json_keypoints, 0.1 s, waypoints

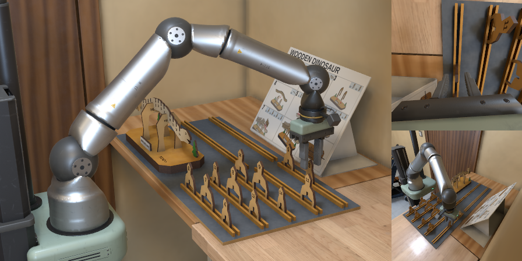R 630 -130 74, 0 1 -100, -99 -12 0, 34. Base. Camera -283 -1441 750, 38 86 -34, 91 -42 -3
{"arm": {"points": [630.4, -130.7, 194.4, 656.8, -126.7, 74.3, 603.0, -133.4, 74.5]}, "base": [0.0, 0.0, 0.000]}

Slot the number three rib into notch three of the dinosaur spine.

{"arm": {"points": [630.4, -130.2, 192.1, 657.1, -129.4, 72.0, 602.8, -129.7, 72.2]}, "base": [0.1, 0.0, 0.000]}
